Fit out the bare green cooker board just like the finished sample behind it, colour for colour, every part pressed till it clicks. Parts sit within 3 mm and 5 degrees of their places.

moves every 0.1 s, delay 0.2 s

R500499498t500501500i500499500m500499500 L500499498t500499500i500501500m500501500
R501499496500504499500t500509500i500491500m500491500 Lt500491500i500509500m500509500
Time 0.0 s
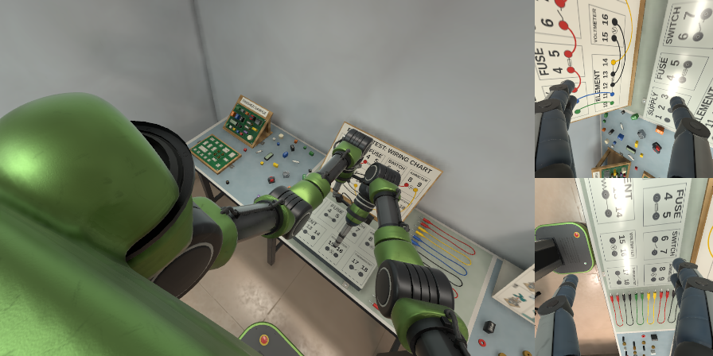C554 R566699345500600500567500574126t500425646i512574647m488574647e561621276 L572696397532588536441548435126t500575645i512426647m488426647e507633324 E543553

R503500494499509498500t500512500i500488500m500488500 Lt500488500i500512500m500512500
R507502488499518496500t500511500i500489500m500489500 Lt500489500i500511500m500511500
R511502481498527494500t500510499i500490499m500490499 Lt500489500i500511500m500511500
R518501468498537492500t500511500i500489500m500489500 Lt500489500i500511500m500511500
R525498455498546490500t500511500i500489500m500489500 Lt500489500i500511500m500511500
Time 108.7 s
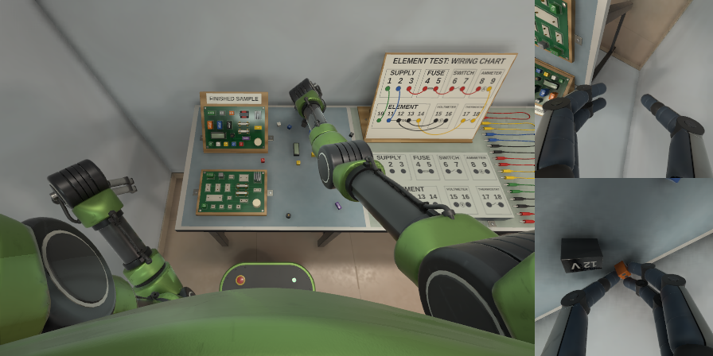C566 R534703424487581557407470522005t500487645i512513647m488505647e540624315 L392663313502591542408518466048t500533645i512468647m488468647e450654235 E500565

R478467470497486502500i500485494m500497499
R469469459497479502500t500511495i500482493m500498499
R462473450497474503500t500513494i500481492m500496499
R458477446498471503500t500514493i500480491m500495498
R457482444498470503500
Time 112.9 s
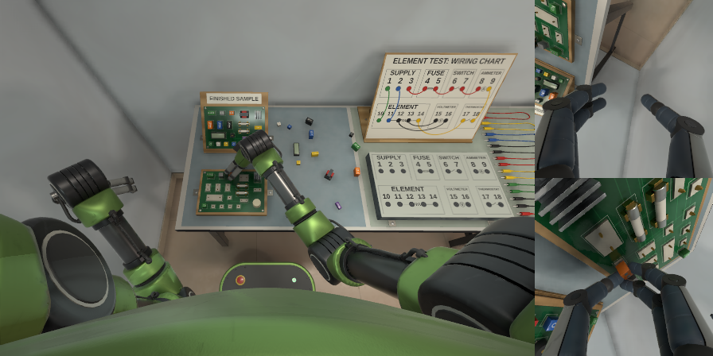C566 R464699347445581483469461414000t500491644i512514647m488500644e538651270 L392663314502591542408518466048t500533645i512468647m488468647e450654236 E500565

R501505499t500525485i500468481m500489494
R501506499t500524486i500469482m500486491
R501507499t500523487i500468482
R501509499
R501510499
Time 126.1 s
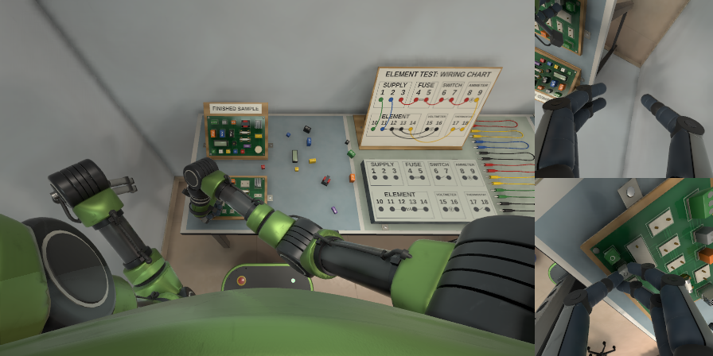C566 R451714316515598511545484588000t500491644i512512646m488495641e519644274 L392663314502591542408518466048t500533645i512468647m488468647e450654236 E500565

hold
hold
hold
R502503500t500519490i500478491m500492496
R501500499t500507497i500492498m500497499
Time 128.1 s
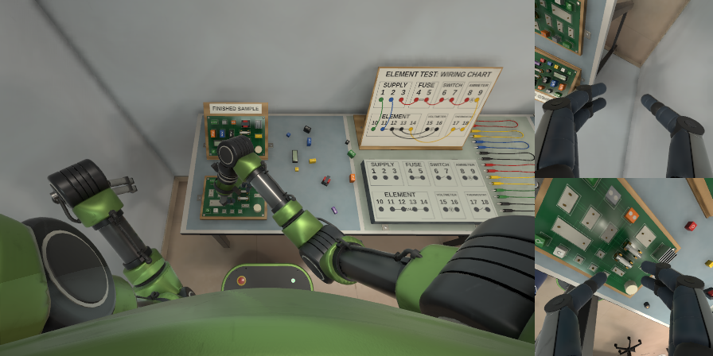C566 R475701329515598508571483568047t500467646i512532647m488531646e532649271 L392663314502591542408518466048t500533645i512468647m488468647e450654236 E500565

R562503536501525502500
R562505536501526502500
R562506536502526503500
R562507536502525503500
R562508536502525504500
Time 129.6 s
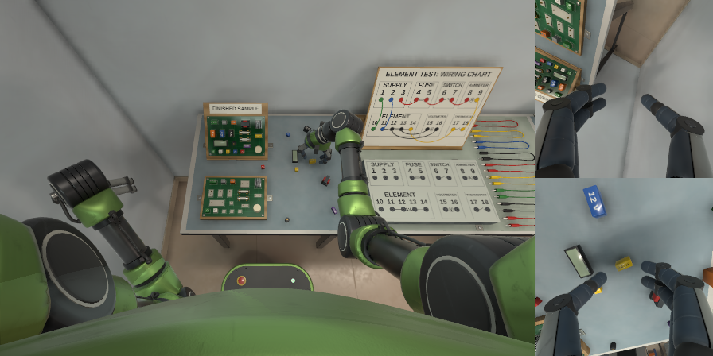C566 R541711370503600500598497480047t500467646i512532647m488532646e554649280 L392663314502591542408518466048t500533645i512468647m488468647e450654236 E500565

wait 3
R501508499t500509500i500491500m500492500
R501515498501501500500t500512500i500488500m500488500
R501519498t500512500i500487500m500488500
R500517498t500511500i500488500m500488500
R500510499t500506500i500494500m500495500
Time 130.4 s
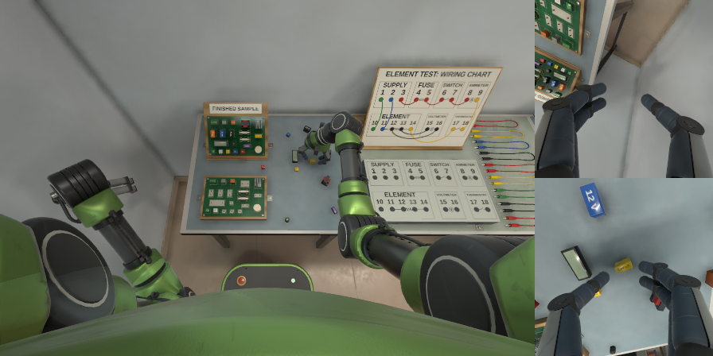C566 R541713370503600500598497480035t500474646i512526647m488526647e554649280 L392663314502591542408518466048t500533645i512468647m488468647e450654236 E500565

R500504499t500501500i500499500m500495500
Rt500505498i500495498m500498499
Rt500512495i500489496m500493497
Rt500519492i500484494m500489495
Rt500519491i500482493m500489495
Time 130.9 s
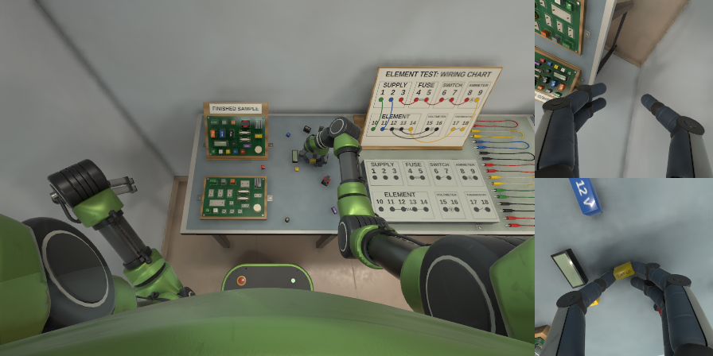C566 R541718370503600501598497479019t500481646i512519647m488516646e554649280 L392663314502591542408518466048t500533645i512468647m488468647e450654236 E500565

Rt500517493i500481493m500492497
R500499499t500514494i500478492
R500494499t500513495m500499500
R499487498
R492479493499499500500
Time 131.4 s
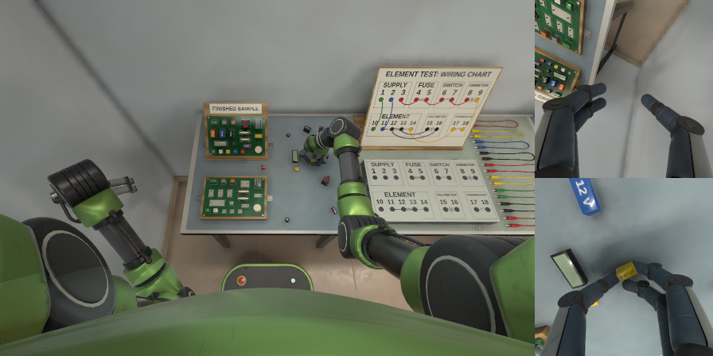C566 R541718370503600501598497479009t500486643i512521647m488504641e554649280 L392663314502591542408518466048t500533645i512468647m488468647e450654236 E500565

R482476484
R468476474498499499500
R458480465498500499500
R450484458497500499500
R447489455497500499500
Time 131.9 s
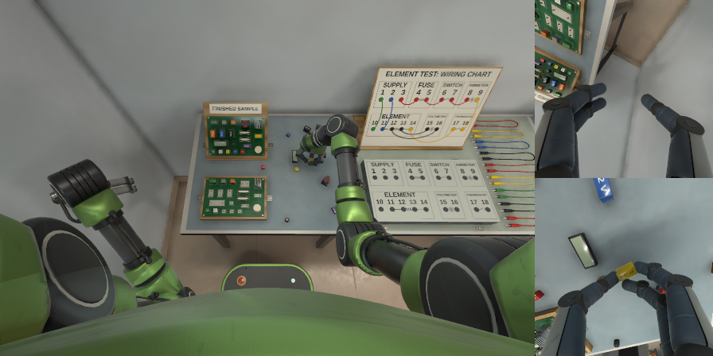C566 R535710365504600500598496480009t500486644i512521648m488504641e552650275 L392663314502591542408518466048t500533645i512468647m488468647e449654236 E500565

R445492456497500499500
R444496457498501499500
R443500458499503499500
R443504460501504499500i500476491
R448509468503505499500
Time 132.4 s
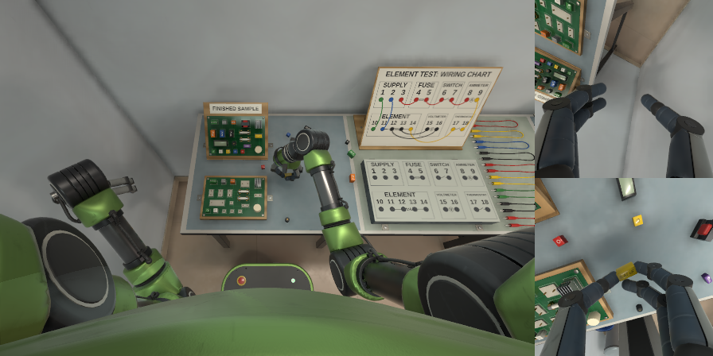C566 R511705346506600496598493480009t500486644i512521648m488504641e549654262 L392663314502591542408518466048t500533645i512468647m488468647e450654236 E500565

R457512477504506500500
R469511485503506500500
R480509491503505500500
Rt500512495
R497502498
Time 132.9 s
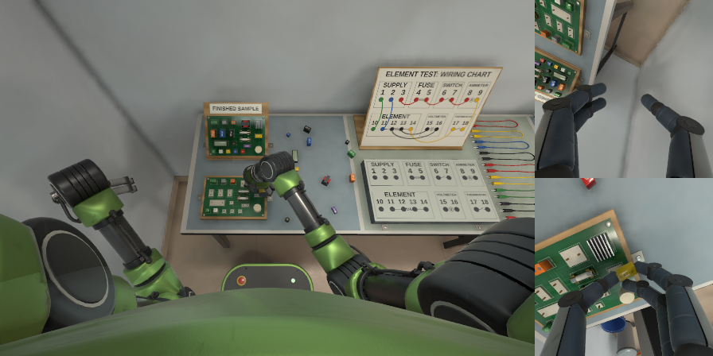C566 R490709332509600499596492472009t500486644i512521648m488504641e548654255 L392663314502591542408518466048t500533645i512468647m488468647e450654236 E500565

hold
R500499499500500501500
hold
hold
hold
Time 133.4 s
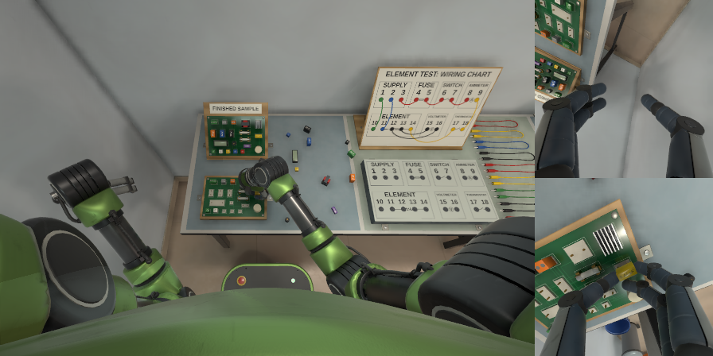C566 R487710331508600500595492469009t500486644i512521648m488504641e548654255 L392663314502591542408518466048t500533645i512468647m488468647e450654236 E500565

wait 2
R499501500501501497500t500511496i500476490
R497502501502502494500
R497502501502502495500
R499502500
R500504499
R501505499
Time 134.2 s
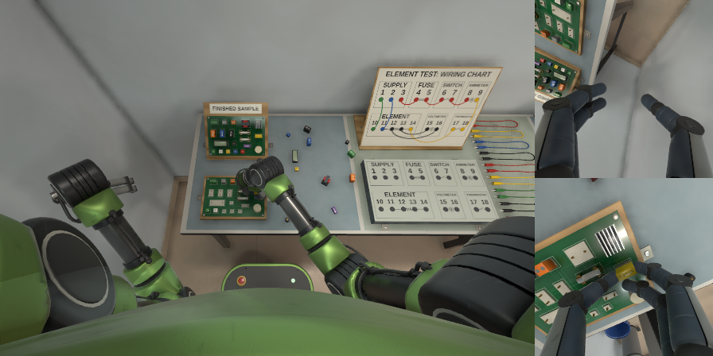C566 R486711332513599501594488467010t500485644i512521647m488504641e547654256 L392663314502591542408518466048t500533645i512468647m488468647e450654236 E500565

hold
hold
hold
hold
hold
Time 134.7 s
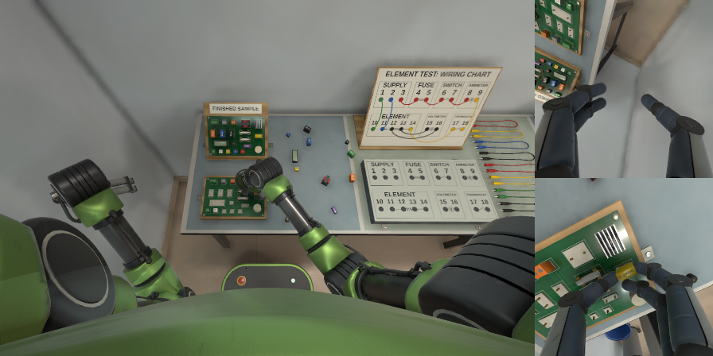C566 R486712332513599502594488467010t500485644i512521647m488504641e547654256 L392663314502591542408518466048t500533645i512468647m488468647e450654236 E500565

hold
hold
R501499499
R501496499499500500500
R501496499494501501500
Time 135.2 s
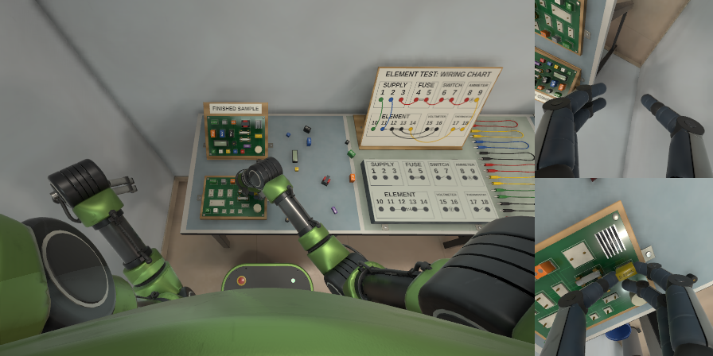C566 R486712332513599502594488467010t500485644i512521647m488504641e547654256 L392663314502591542408518466048t500533645i512468647m488468647e450654236 E500565

R501496499489501503500
R501499500490501503500
R501501500
R501503499
R501504499
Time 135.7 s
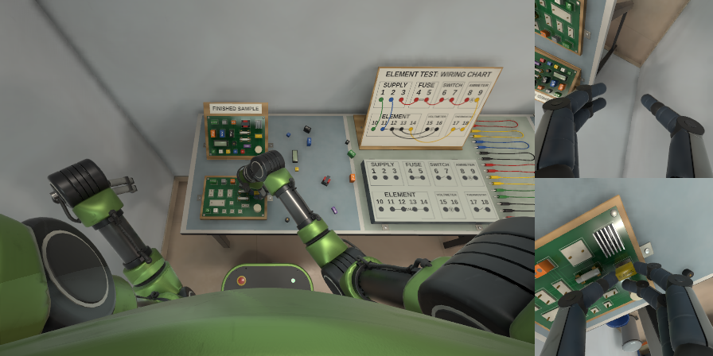C566 R486711332511599491594487467010t500485644i512520647m488504641e545654259 L392663314502591542408518466048t500533645i512468647m488468647e450654236 E500565

hold
R501504499
Rt500511496i500476489
hold
hold
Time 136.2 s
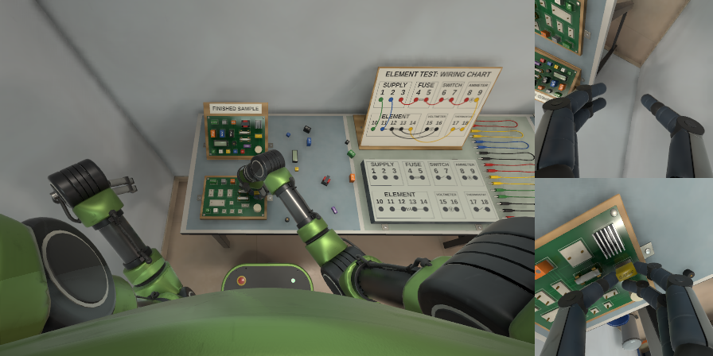C566 R486711332511599491594487467009t500486644i512521647m488504641e545654260 L392663314502591542408518466048t500533645i512468647m488468647e450654236 E500565

R501503498
hold
hold
R501499499
R501496500501500500500
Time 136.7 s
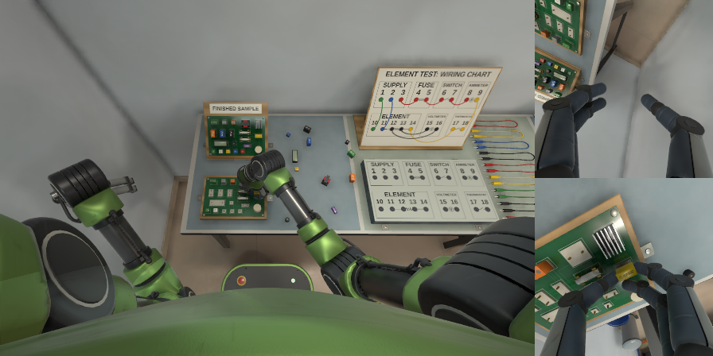C566 R486711332510599491594487467009t500486644i512521646m488504641e545654260 L392663314502591542408518466048t500533645i512468647m488468647e450654236 E500565

R501497499508500500500
R501498499514500500500
R501500497512500500500
R500501498
R500504499502500501500
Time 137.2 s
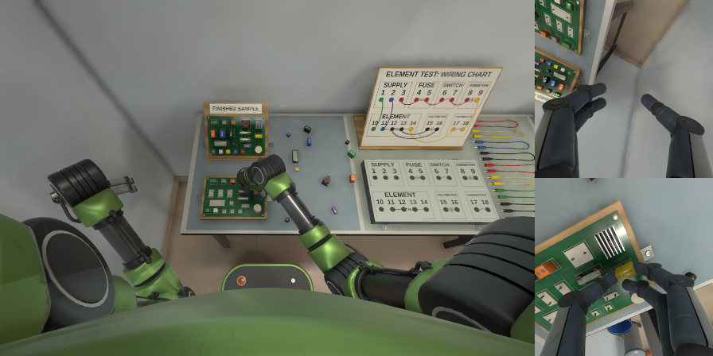C566 R487711332510599501594490466010t500485645i512520646m488504641e547654256 L392663314502591542408518466048t500533645i512468647m488468647e450654236 E500565

R500505500
hold
hold
hold
hold
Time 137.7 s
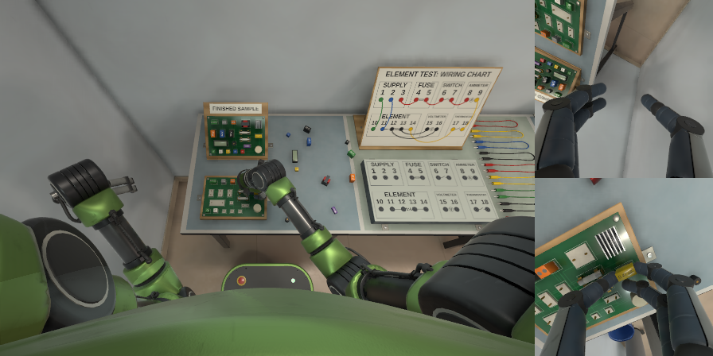C566 R486711332510599504594492466010t500485644i512520646m488504641e548654254 L392663314502591542408518466048t500533645i512468647m488468647e450654236 E500565

hold
hold
hold
R501499499
R501496499
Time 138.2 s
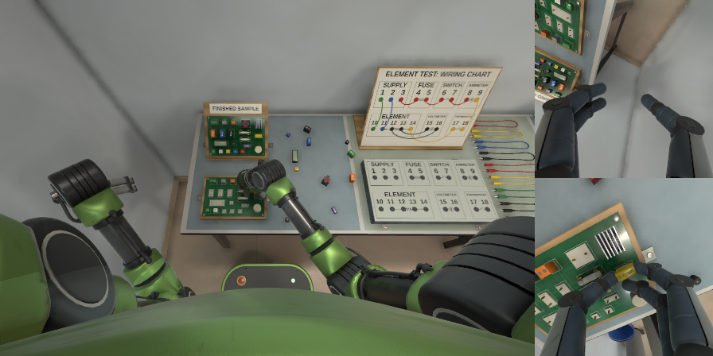C566 R486711332510599505594492466010t500485644i512520646m488504641e548654254 L392663314502591542408518466048t500533645i512468647m488468647e450654236 E500565

R501496499498500502500
R501498498497500505500
R501500498
R501502498
R501503499499500501500
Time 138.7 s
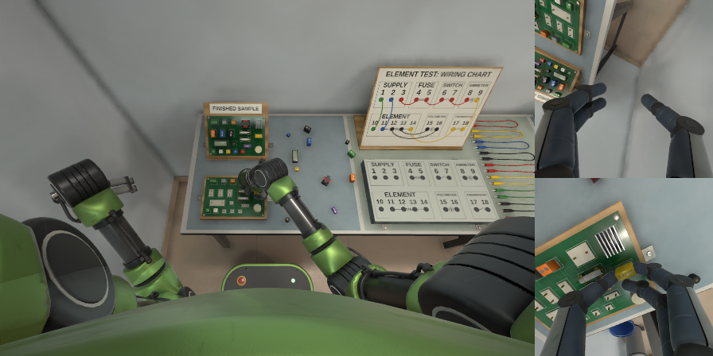C566 R487711332506600502594495466010t500485645i512520646m488504641e549654254 L392663314502591542408518466048t500533645i512468647m488468647e450654236 E500565

R501505499
hold
hold
hold
hold
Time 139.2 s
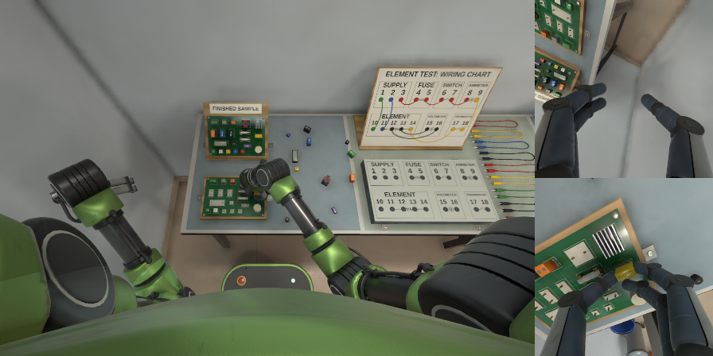C566 R487712332505600501594496466010t500485645i512520646m488504641e549654254 L392663314502591542408518466048t500533645i512468647m488468647e450654236 E500565

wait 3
R501499499
R501496499
R501496500497501501500
R501497499493501503500
R500498499490502504500
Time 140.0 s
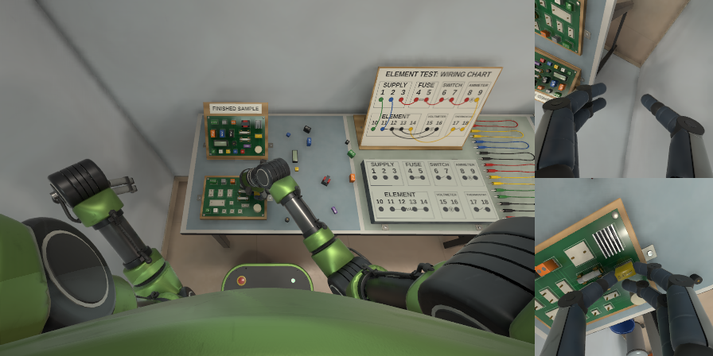C566 R487711332505600501594496466010t500484645i512520646m488504641e549654254 L392663314502591542408518466048t500533645i512468647m488468647e450654236 E500565

R500499498490502504500
R500501498493501502500
R501502499
R501504499
R501505499
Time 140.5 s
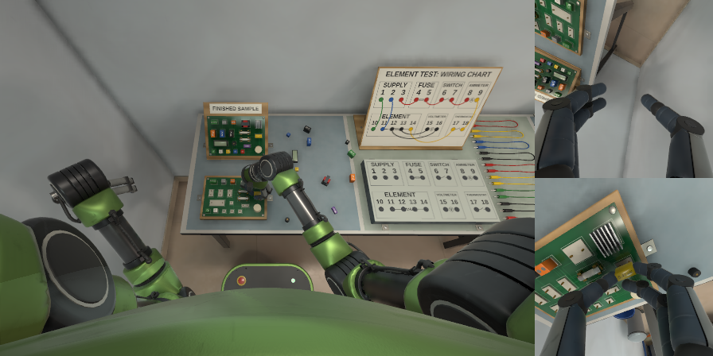C566 R486711331500599488593495465010t500484645i512520646m488504641e547654257 L392663314502591542408518466048t500533645i512468647m488468647e450654236 E500565

R501505499
hold
hold
hold
hold
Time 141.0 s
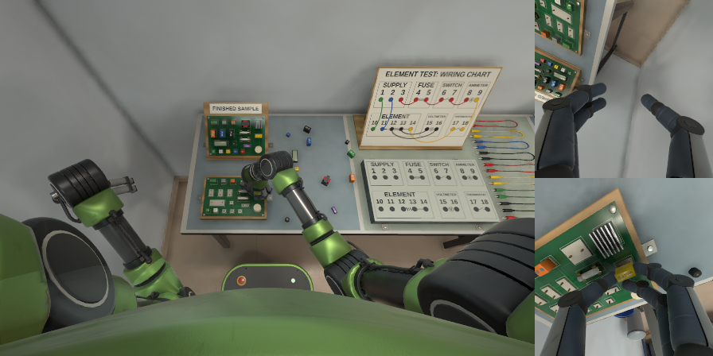C566 R486711332500599488593495465010t500484645i512520645m488504641e547654259 L392663314502591542408518466048t500533645i512468647m488468647e450654236 E500565

hold
hold
R501500499
R501497499501500500500
R501497500505498500500
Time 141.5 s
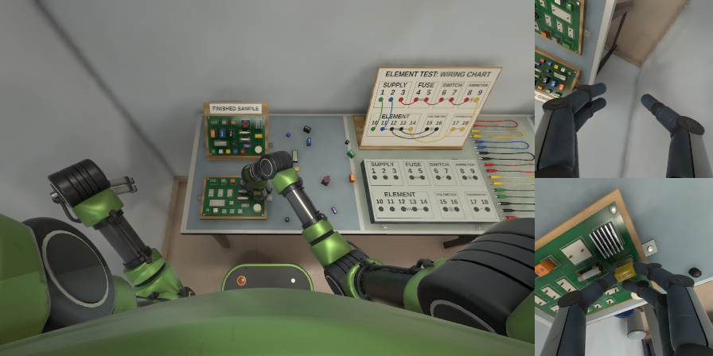C566 R486711332500599488593495465010t500484645i512520645m488504641e547654258 L392663314502591542408518466048t500533645i512468647m488468647e450654236 E500565

R502499500509497500500
R502501499508497500500
R501502499
R501504499t500514495i500478492
R501505500
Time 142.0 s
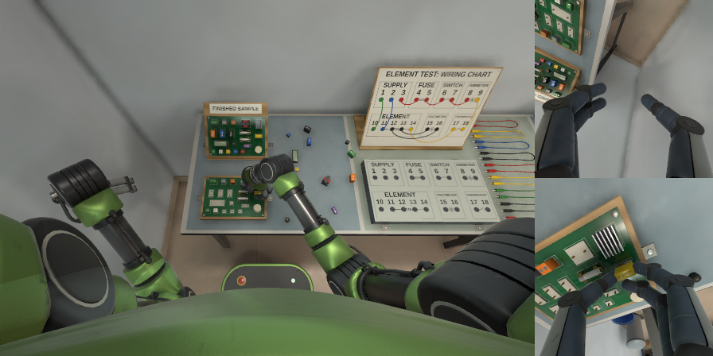C566 R487711332501600495594498467010t500484645i512519645m488504641e549654255 L392663314502591542408518466048t500533645i512468647m488468647e450654236 E500565

hold
R501503499
hold
R501503498
hold
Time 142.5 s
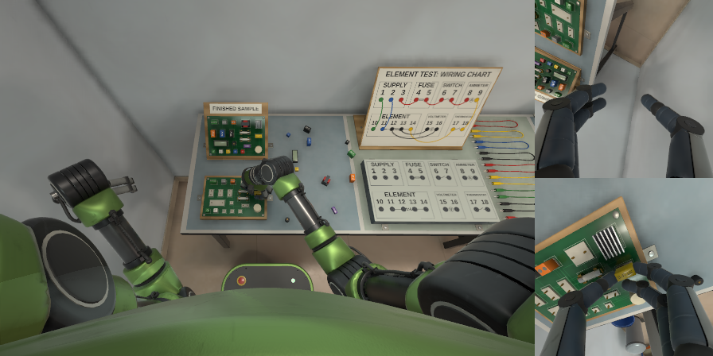C566 R487712332501600497595498467010t500484645i512520646m488504641e549654255 L392663314502591542408518466048t500533645i512468647m488468647e450654236 E500565

hold
hold
R501504499t500521490i500471487m500494497
R501506499t500525488i500469486m500491496
R501508499t500525487i500468485
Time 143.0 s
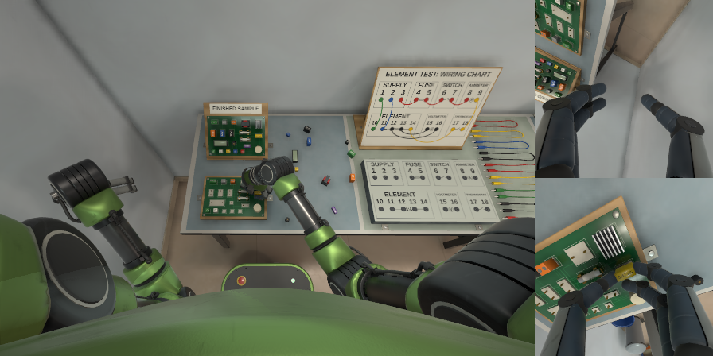C566 R487712332501600497595498467010t500484645i512520646m488504641e549654255 L392663314502591542408518466048t500533645i512468647m488468647e450654236 E500565

R501510498t500524488
R502511498t500523489m500499499
R502512498
R502512498500500500500
R502513498t500526485i500470489
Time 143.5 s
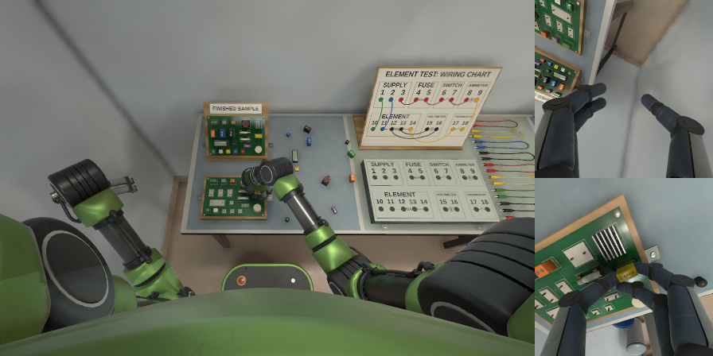C566 R486713333500600497595499467004t500487643i512521646m488496638e549654255 L392663314502591542408518466048t500533645i512468647m488468647e450654237 E500565

R503513499
hold
hold
Rt500523488
hold
